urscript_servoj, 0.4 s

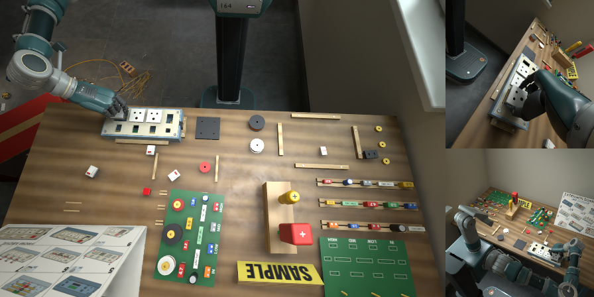R joints 19 81 -20 97 118 -84 -82, 405 -367 76, 1 -1 -100, 0 100 -1, 27, tips 15 19 124, 15 77 126, 7 45 63, -10 43 56, -22 42 51. Torso joints 641. Base. Camera 719 0 667, -33 -1 -95, -6 100 1
servoj([0.3312, 1.4216, -0.3416, 1.6903, 2.0568, -1.4662, -1.4367])
rq_move(182)
set_thumb([0.015, 0.019, 0.124])
set_index([0.015, 0.077, 0.126])
set_middle([0.007, 0.045, 0.063])
set_ring([-0.010, 0.043, 0.056])
set_little([-0.022, 0.042, 0.051])
set_torso([0.641])
set_base([0.000, 0.000, 0.0000])

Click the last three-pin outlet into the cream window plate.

servoj([0.3280, 1.4012, -0.3513, 1.6796, 2.0424, -1.4656, -1.4401])
rq_move(223)
set_thumb([0.016, 0.036, 0.121])
set_index([0.017, 0.058, 0.122])
set_little([-0.021, 0.041, 0.051])
set_base([0.000, 0.000, -0.0002])
